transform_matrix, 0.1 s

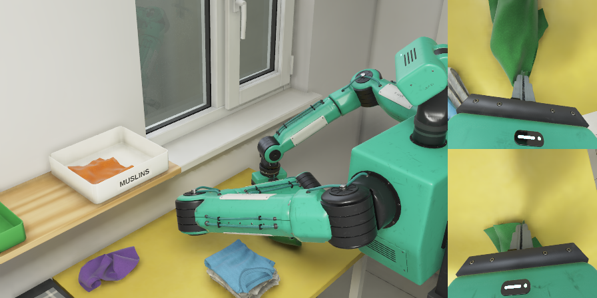R 611 -80 812, 0 1 -100, -35 -94 0, 2. L 424 -4 824, 23 -7 -97, -44 -90 -4, 2. Base. Camera -458 1077 1907, 65 -58 -49, -67 -75 0
right matrix: 0.936 -0.352 -0.003 0.611 -0.352 -0.936 0.005 -0.080 -0.005 -0.004 -1.000 0.812; gripper: 0.002
left matrix: 0.870 -0.436 0.228 0.424 -0.432 -0.899 -0.071 -0.004 0.236 -0.036 -0.971 0.824; gripper: 0.002
base: 0.000 0.000 0.000

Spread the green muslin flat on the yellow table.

right matrix: 0.923 -0.384 -0.004 0.612 -0.384 -0.923 0.006 -0.082 -0.006 -0.004 -1.000 0.826; gripper: 0.000
left matrix: 0.833 -0.518 0.197 0.428 -0.516 -0.854 -0.065 -0.002 0.202 -0.047 -0.978 0.834; gripper: 0.000
